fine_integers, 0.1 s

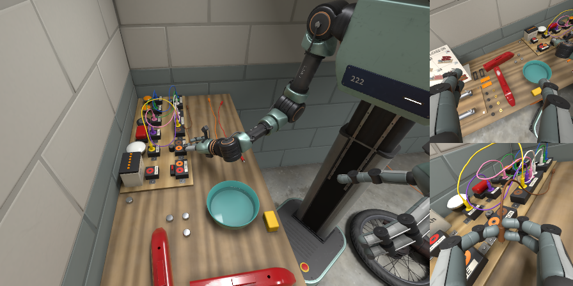R 450 -481 76, 19 -89 -43, -97 -11 -19, 4, tips 0 -11 128, 12 9 130, -12 11 130. L 498 116 402, 56 -56 -61, -79 -57 -22, 126, tips 0 75 145, 12 -74 147, -12 -74 147. Base. Camera 804 115 710, -47 -57 -67, -78 63 2
45044,-48053,7636,15852,-15988,11998,418,0,-1147,12811,1151,880,12966,-1151,1084,13041,49838,11630,40209,22783,-13284,12567,12610,0,7514,14545,1152,-7407,14654,-1151,-7407,14654,0,0,0

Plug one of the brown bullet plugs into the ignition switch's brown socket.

45745,-51983,8835,15896,-11386,14049,0,0,-62,12123,1151,-72,12426,-1151,-34,12445,49846,11584,40200,22787,-13285,12565,12610,0,7516,14543,1152,-7410,14652,-1151,-7410,14652,-7,11,6
